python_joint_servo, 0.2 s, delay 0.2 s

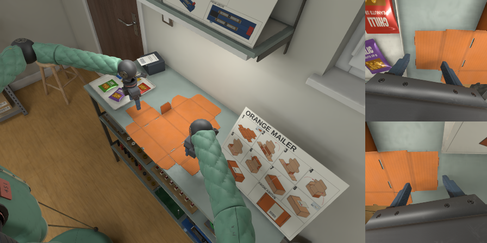R joints 89 51 -101 108 87 -77 48, 743 -235 49, -1 5 -100, 16 -98 -5, 80. L joints 78 50 -87 107 83 -85 46, 747 224 49, -1 -5 -100, -18 -98 5, 80. Torso joints 684. Base. Camera 334 -595 948, 43 47 -77, 74 -68 0
right.servo_j([1.552, 0.888, -1.756, 1.884, 1.526, -1.340, 0.832])
right.gripper.move(0.080)
left.servo_j([1.365, 0.874, -1.514, 1.872, 1.444, -1.476, 0.811])
left.gripper.move(0.080)
torso.move(0.684)
base.move(0.000, 0.000, 0.000)

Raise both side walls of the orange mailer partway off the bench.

right.servo_j([1.519, 0.880, -1.773, 1.865, 1.496, -1.305, 0.828])
left.servo_j([1.331, 0.868, -1.529, 1.857, 1.411, -1.438, 0.811])
torso.move(0.694)
